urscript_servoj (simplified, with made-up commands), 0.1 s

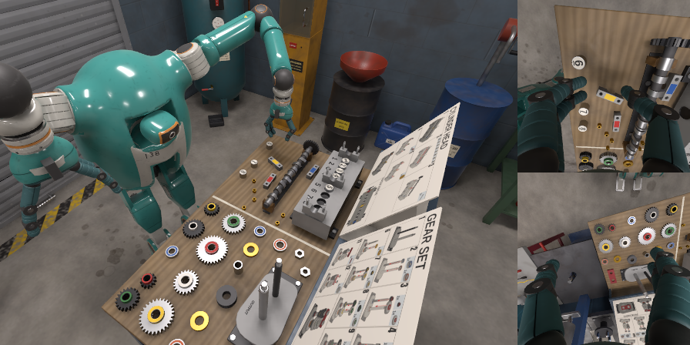R joints 125 85 -84 96 -62 107 131, 418 -319 1205, 0 1 -100, 0 100 1, 126, tips 0 -75 146, 12 74 147, -12 74 147. L joints 111 108 -116 127 -86 67 49, 321 405 925, 0 0 -100, 98 22 0, 49, tips 0 34 145, 12 -32 147, -12 -32 147. Torso joints 471. Base. Camera 901 -342 1629, -49 53 -70, 73 69 1
right: servoj([2.1860, 1.4858, -1.4604, 1.6712, -1.0823, 1.8684, 2.2791])
right: rq_move(0)
right: set_thumb([0.000, -0.075, 0.146])
right: set_index([0.012, 0.074, 0.147])
right: set_middle([-0.012, 0.074, 0.147])
left: servoj([1.9294, 1.8810, -2.0198, 2.2156, -1.5009, 1.1680, 0.8588])
left: rq_move(156)
left: set_thumb([0.000, 0.034, 0.145])
left: set_index([0.012, -0.032, 0.147])
left: set_middle([-0.012, -0.032, 0.147])
set_torso([0.471])
set_base([0.000, 0.000, 0.0000])

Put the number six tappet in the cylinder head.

right: servoj([2.1858, 1.4848, -1.4608, 1.6703, -1.0835, 1.8686, 2.2787])
left: servoj([1.8497, 2.0018, -2.0509, 2.3128, -1.6026, 1.1149, 0.8254])
left: rq_move(155)
left: set_index([0.012, -0.033, 0.147])
left: set_middle([-0.012, -0.033, 0.147])
